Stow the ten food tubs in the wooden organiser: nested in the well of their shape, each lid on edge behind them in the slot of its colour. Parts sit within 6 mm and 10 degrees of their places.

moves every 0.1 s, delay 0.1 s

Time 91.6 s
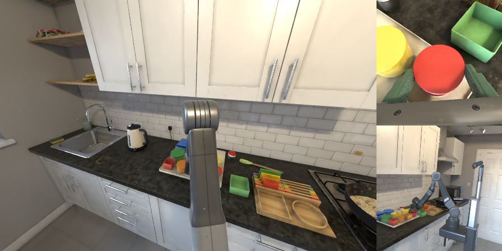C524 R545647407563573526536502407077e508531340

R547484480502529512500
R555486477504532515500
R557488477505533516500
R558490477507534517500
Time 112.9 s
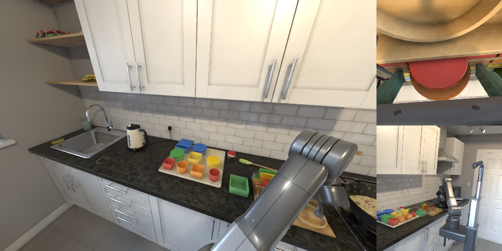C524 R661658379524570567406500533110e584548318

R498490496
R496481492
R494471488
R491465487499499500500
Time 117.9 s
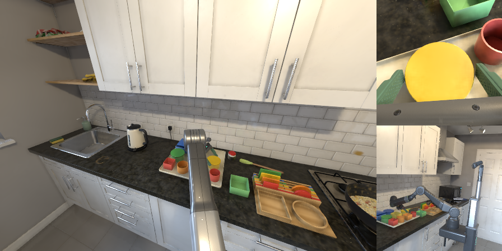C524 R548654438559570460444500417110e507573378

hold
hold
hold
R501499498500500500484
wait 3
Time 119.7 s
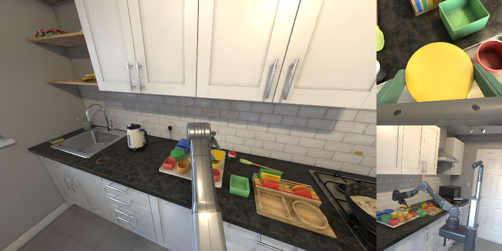C524 R555637435554576464438507422100e511562372

R554478473519512507500
R556485472520512507500
R557488472521513507500
R557490472521514507500
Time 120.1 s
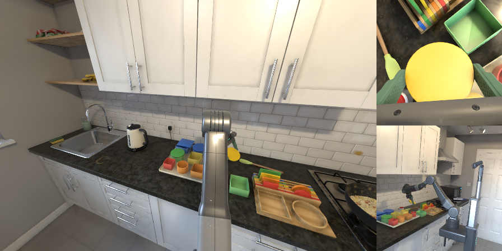C524 R577629424540589480424520438100e525544357

R557492472522514507500
R557494472522514507500
R558494472522514507500
R558495472522514507500
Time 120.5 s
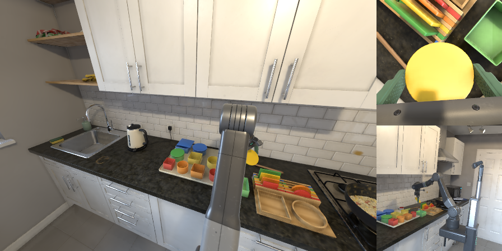C524 R602627413528596503411527464100e538535342

R558496472523514506500
R558497472523514506500
R558497472522514507500
R558500471522514507500
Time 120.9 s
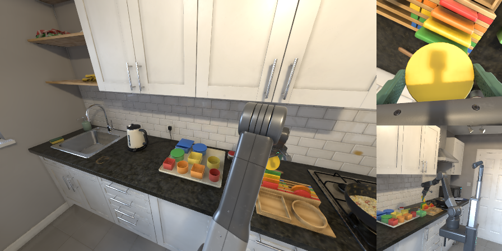C524 R627625401521593530403525492100e549531330

R558503471522514507500
R557507470522514507500
R554514472522514507500
R542525477520513506500
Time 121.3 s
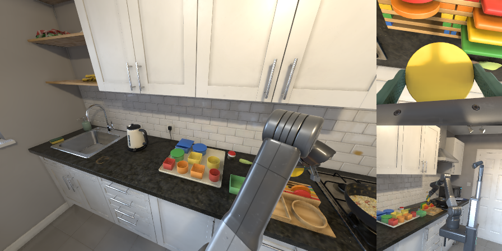C524 R652628389520582554402512519100e564534322

R528533483516511505500
R513533491510507503500
R504527496505503501500
R499515499
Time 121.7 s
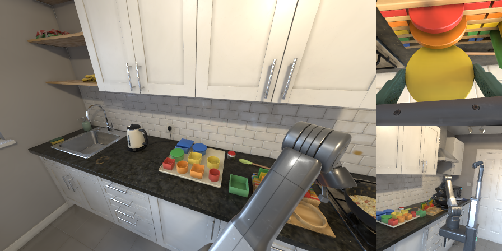C524 R663641383523571566406500533100e577542318

hold
R498500499
hold
hold
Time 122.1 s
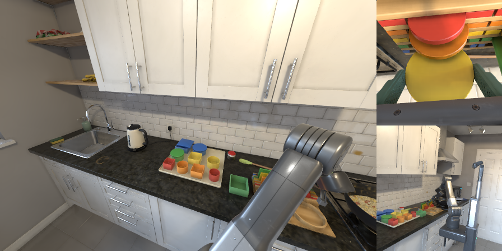C524 R663644383524571567406500533100e579544318

R499501500
R499503500
R499504500
R498504500
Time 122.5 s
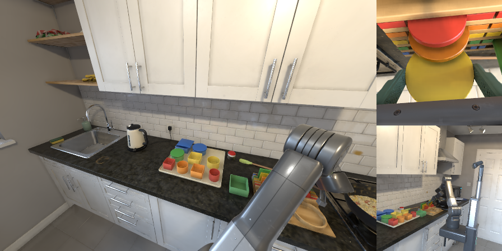C524 R663645383524571567406500533100e580544319

R498505499
R499505499
R499504499
R499504500
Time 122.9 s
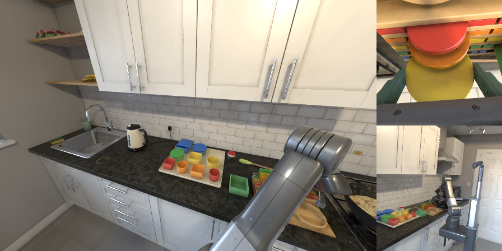C524 R663648383523571567406500533100e581545319

R499505500
R499505499
R499505499
R498504499
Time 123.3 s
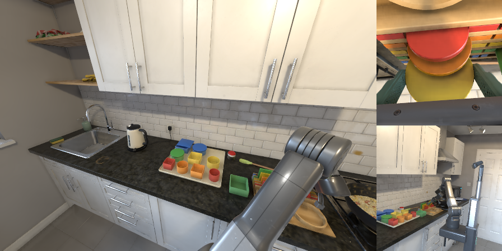C524 R663650384524571567406500533100e582546320

R499504499
R499504499
R499505499
R498505500
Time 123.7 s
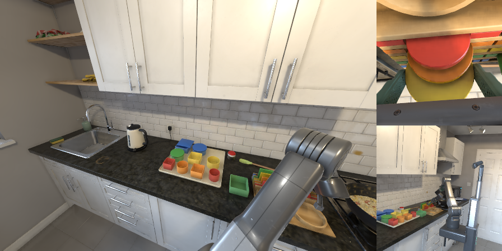C524 R663653384524571567406500533100e583547320

R498505499
R499505499
R499505499
R499504500
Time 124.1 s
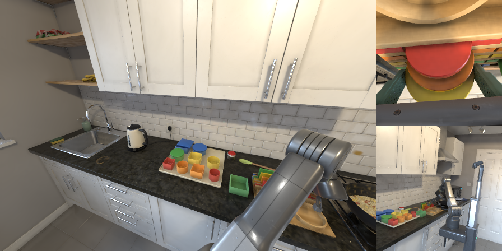C524 R663655384523571567406500533100e584549321

R499504500
R499503499
hold
hold
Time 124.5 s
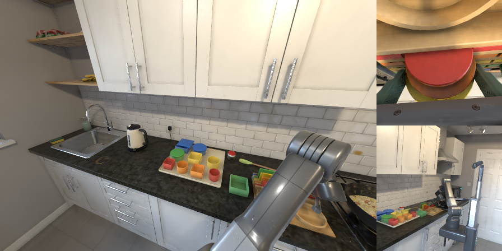C524 R663657384523570567406500533100e585550321

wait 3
R497499499
hold
R497499500
hold
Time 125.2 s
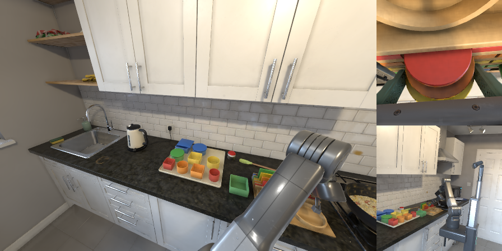C524 R662657383524570567406500533100e585550321

hold
R499499499501500500510
hold
R499499499
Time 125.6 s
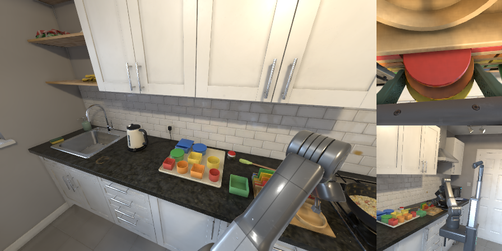C524 R662657384524570567406500533100e585550321

hold
hold
hold
R498498499
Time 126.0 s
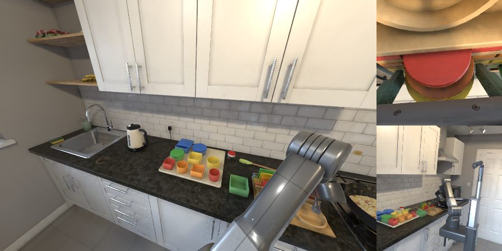C524 R662657384524570567406500533110e585550321

R497491496
R496482493
R495471488
R494464485
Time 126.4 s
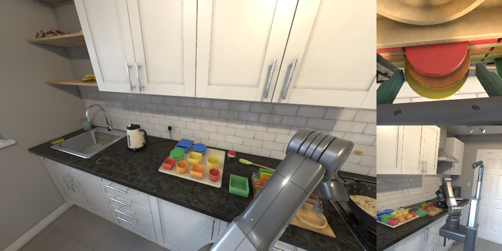C524 R661653382524570567406500533110e583547319

R494464486
R494471489
R496483493
hold
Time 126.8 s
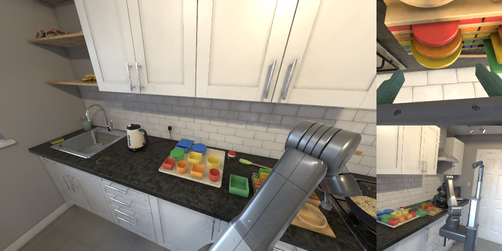C524 R660639377524570567406500533110e576539314

R499499499
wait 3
R499499500
R499498500
hold
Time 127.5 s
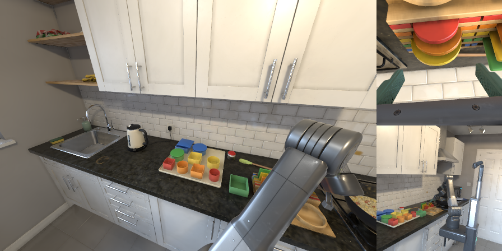C524 R660639376524570567406500533110e575538313

hold
R499499500
hold
R495498500500500500460
R486494501500500500460
R474491503499497499460
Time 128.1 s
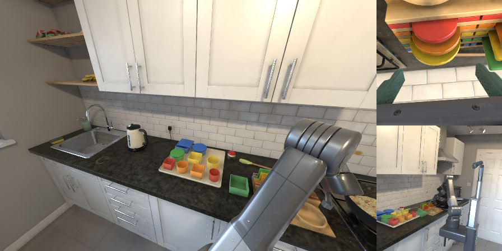C524 R658638376524570567406500533110e575538313

R462492508496490497500
R451494512492482496500
R441496516489476494460
R435496518488472493460
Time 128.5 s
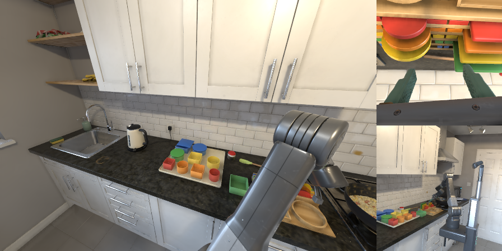C524 R641635381515575565401506515061e566533314

R433496518487469493467
R434496518487468492500
R434496518487468491500
R434496518487467491500
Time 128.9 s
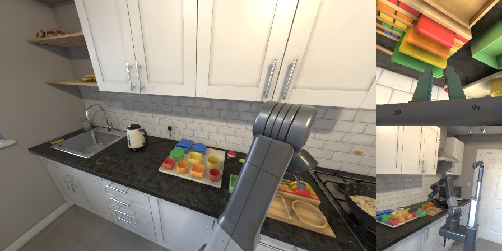C524 R614634389498585553407517469020e554528317

R435496517487466491500
R436497516486466491500
R436496517486465490500
R437496517486465490500
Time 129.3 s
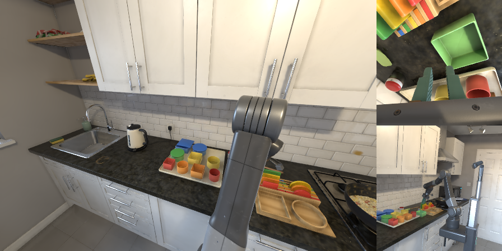C524 R587633396489595531436517425020e541525321

R438496517486465490500
R439496517486465489500
R439496517487465489500
R440496517487465488500
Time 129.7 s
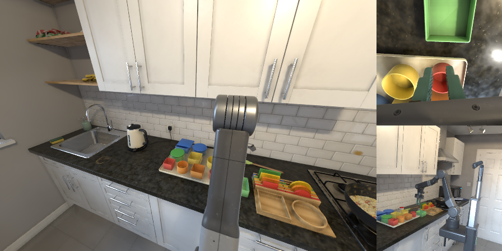C524 R561631403496600506485505401020e529525328

R441496517486466488500
R442497518486467487500
R443497519486467487500
R443496519487468486500
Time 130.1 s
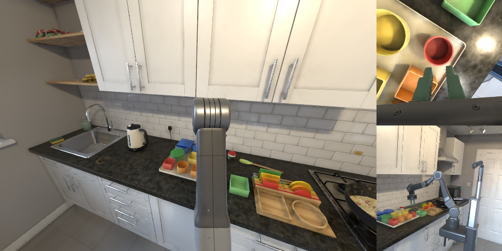C524 R536630411517598488534483408020e515529336

R443496520487469485500
R443497520487470485500
R443498521487471484500
R444499522489472484500
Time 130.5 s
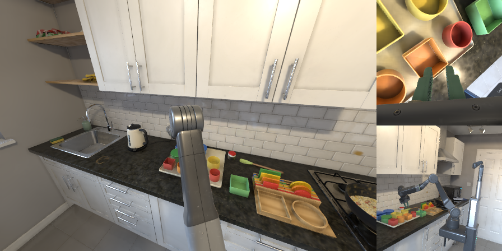C524 R511628420545588483563455437020e498537346

R444499523489473483500
R444500524490475482500
R444502525491476482500
R445504526492477481500
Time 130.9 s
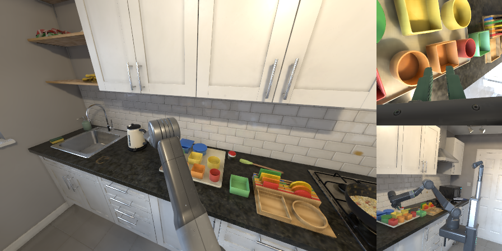C524 R487628431571570493566431472020e478551354

R445506527493478481500
R449510527494480481500
R457514527495482482500
R470518525496485484500
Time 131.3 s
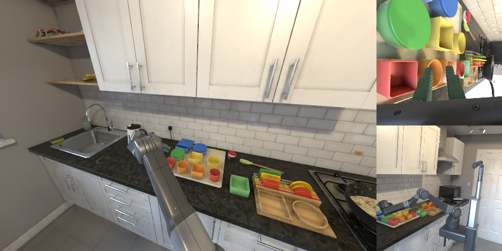C524 R464632442587549511549413499020e459573360

R487519521498488487500
R499515514499491491500
R504507506
R503501501
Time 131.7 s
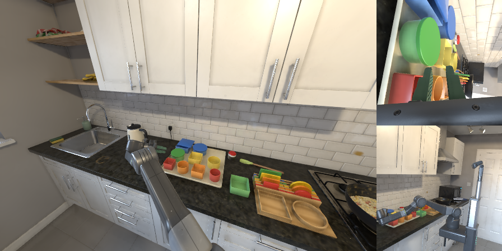C524 R458639450591534523533406509020e452590364

R502499499501500500500
R501499499
hold
R502503502
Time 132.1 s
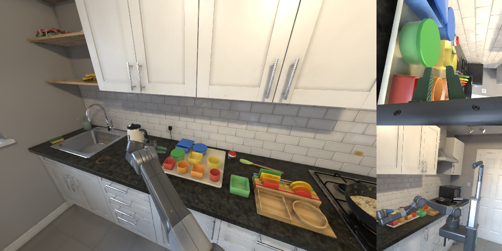C524 R458639450591534524533406508020e452591364

R503511507
R505519511
R508521511
R511518510
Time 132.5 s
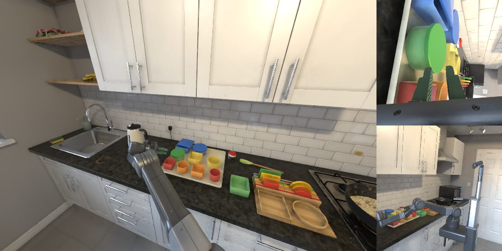C524 R459645454591534524533406508020e452597366

R512513508
R512509506
R512507504
R511505502
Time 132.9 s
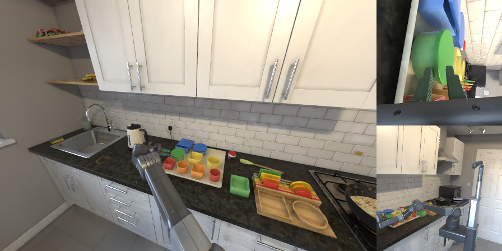C524 R464651458591534524533406508020e454602369

R509503501
R507500500
R504498500
R502494499
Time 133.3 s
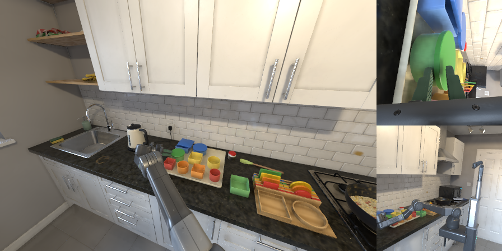C524 R467652459591534524533406508020e456601370

R502491499
R503489499
R503488499
R503488499
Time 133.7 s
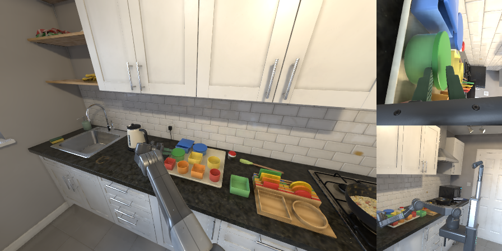C524 R468649459591534524533406508020e457599370

R504488499
R504490499
hold
hold
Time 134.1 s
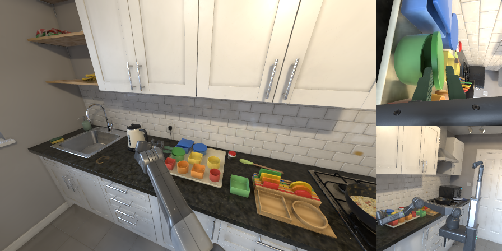C524 R469645459591534524533406508020e458596370

hold
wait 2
R502499498
R503499498
hold
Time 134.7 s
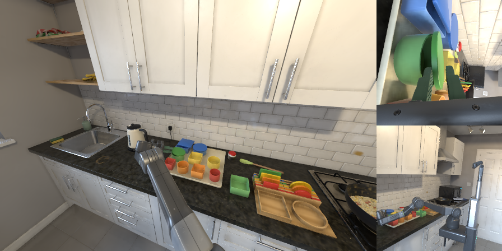C524 R469645459591534524533406508020e458596370

hold
hold
R501499498500500500480
hold
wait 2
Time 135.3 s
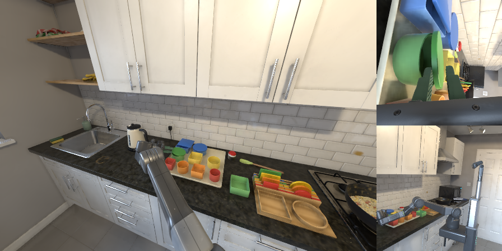C524 R469645459591534524533406509016e458595370

hold
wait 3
R506491499
R513484499
R527480498
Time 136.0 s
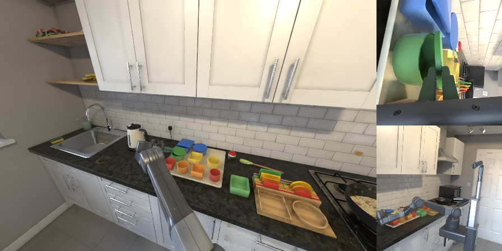C524 R470644459591534524533406509008e459594370

R540482497
R553483495
R562484492
R567486489500502501500
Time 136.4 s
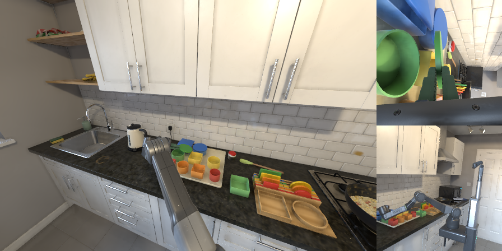C524 R486637458591534524533406508008e468579369

R567488487501504503500
R567491485502510508500
R566492483504517513500
R566494481505523516500
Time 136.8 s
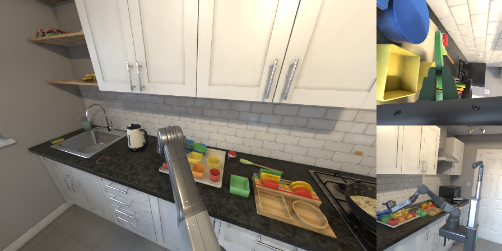C524 R514632454590539518538408505008e483564367

R565495479507527518500
R564496478509529519500
R562496478510530519500
R561496477511532519500
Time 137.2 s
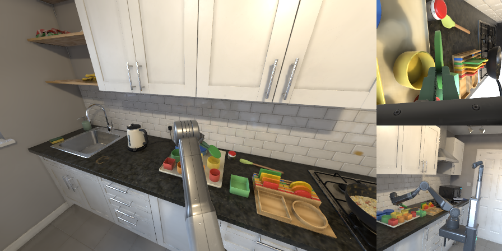C524 R542630445579560491557421477008e500557367

R561496477513534518500
R560497477514535517500
R560497477515535516500
R560496477516535514500
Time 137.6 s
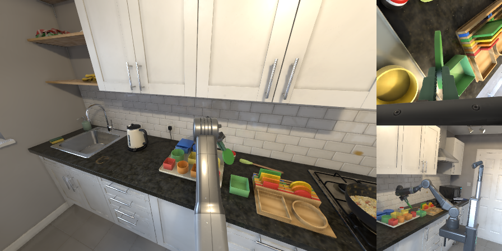C524 R567629436550582472554445436008e520555366

R559496477517534513500
R559496477517533511500
R560495477517532509500
R560496477516531507500
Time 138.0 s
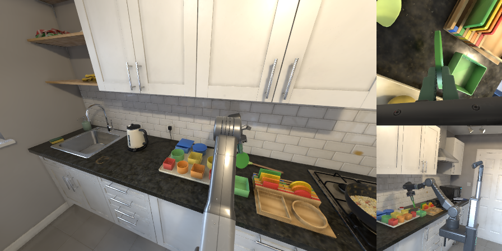C524 R592628427518595476521473406008e540552361

R560496476515529506500
R560496475514525504500
R560495473513521503500
R559496470509514501500
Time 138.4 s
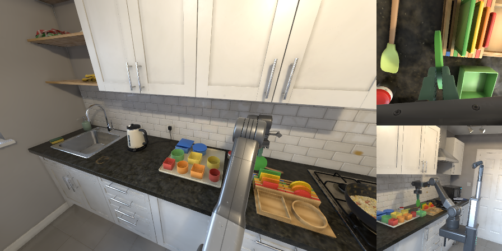C524 R618627417502600494481495402008e557551352

R559497467504507500500
R557498465501503500500
R556499463
R550500463
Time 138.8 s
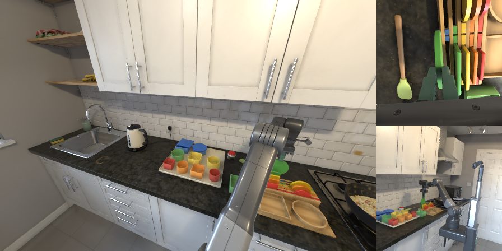C524 R644626404500600503467503406008e571555345

R542502465
R529506471
R517510479
R507507489
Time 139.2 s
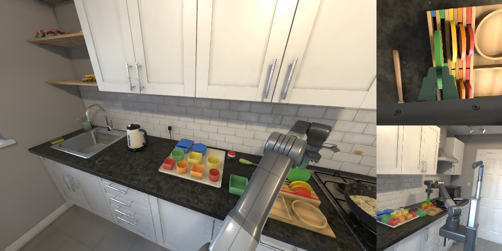C524 R662627390500600503467503406008e582561341

hold
hold
hold
hold
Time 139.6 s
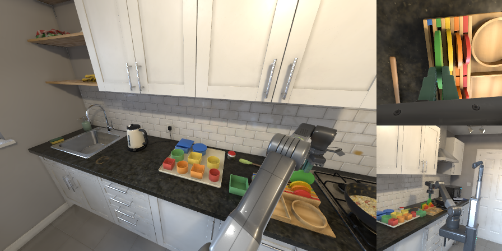C524 R664630387501600502467503406008e583562340

hold
R497499500
hold
R497498500
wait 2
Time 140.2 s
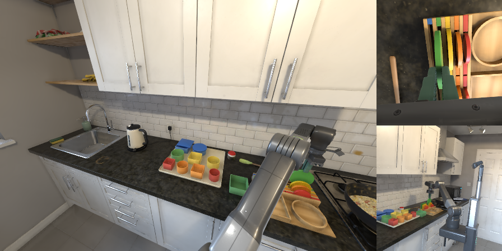C524 R664629387501600502467503406008e583561340

hold
R499501498
R499503497
R499504497
R499504499
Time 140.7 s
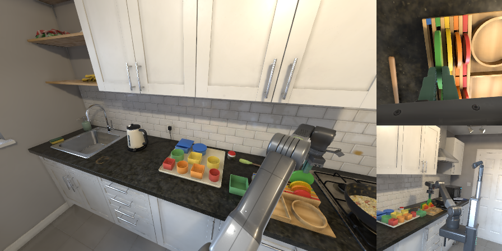C524 R664631387500600502467502406008e583561340

R499505499
R498505499
R498504499
R498505499
